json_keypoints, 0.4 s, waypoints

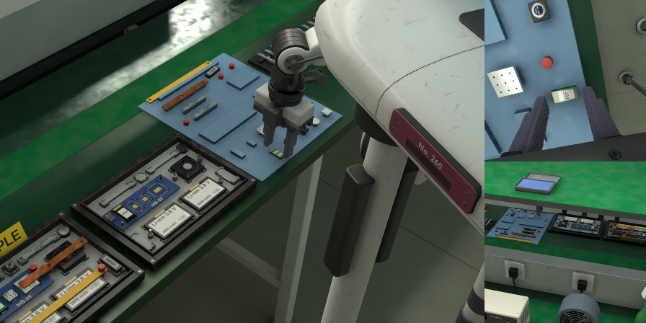R 577 -3 26, 0 0 -100, -92 -40 0, 39. Base. Camera -419 656 1040, 64 -38 -67, -44 -89 7
{"arm": {"points": [577.0, -3.2, 145.6, 604.8, 8.5, 25.7, 550.2, -15.0, 25.5]}, "base": [0.0, 0.0, 0.000]}

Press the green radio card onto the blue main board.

{"arm": {"points": [576.9, -3.2, 134.0, 604.6, 8.4, 14.1, 550.6, -14.8, 13.8]}, "base": [-0.1, 0.0, 0.000]}
